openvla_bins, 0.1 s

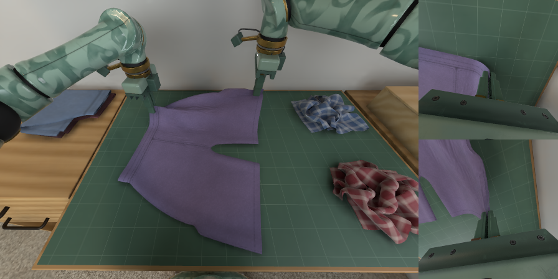R 150 -153 489, -1 62 79, 16 -78 61, 3. L -185 -101 504, 1 62 79, 16 -78 61, 4. Base. Head 0 52. Camera 1190, 0 -62 -78

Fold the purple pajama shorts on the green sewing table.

127 127 120 128 128 128 1 128 128 124 128 128 128 1 128 128 128 128 128
